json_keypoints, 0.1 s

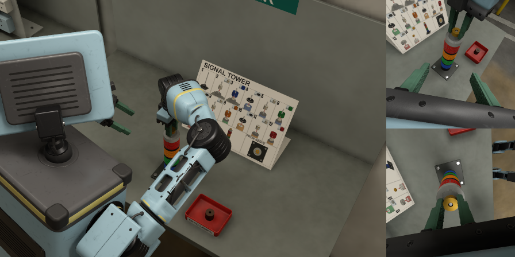R 473 14 262, -1 0 -100, -99 -14 1, 25. L 382 131 289, 47 -61 -64, -79 -62 1, 80. Base. Camera -337 -739 1521, 51 42 -75, 65 -76 3
{"right": {"points": [473.4, 13.3, 381.5, 495.1, 16.8, 261.4, 450.3, 10.4, 261.7]}, "left": {"points": [325.6, 204.4, 366.0, 342.5, 100.5, 289.7, 421.4, 162.1, 288.9]}, "base": [0.0, 0.0, 0.000]}

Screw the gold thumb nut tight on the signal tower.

{"right": {"points": [473.4, 13.4, 381.5, 492.3, 11.1, 261.4, 452.8, 13.6, 261.7]}, "left": {"points": [325.8, 203.9, 366.5, 342.8, 100.0, 290.2, 421.6, 161.7, 289.4]}, "base": [0.0, -0.2, 0.000]}
